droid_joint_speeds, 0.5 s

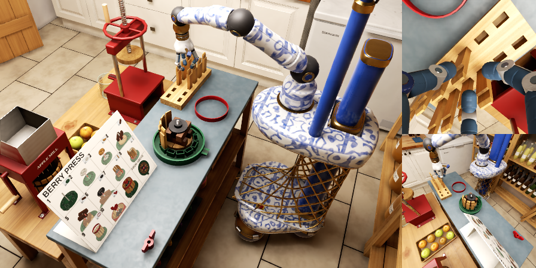R joints -31 50 -49 79 35 73 -34, 583 17 196, -9 -3 -100, 97 22 -9, 31, tips 0 -24 146, 21 12 146, -20 12 146. Torso joints 579. Base. Camera -34 1184 1164, 28 -61 -74, -90 -43 1

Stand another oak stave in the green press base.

[0.13, 0.10, -0.02, -0.03, 0.11, -0.03, 0.28, 0.78, 0.000, 0.000, 0.000, 0.000, 0.000, 0.000, 0.000, 0.000, 0.000, 0.000, 0.000, 0.000, 0.000]
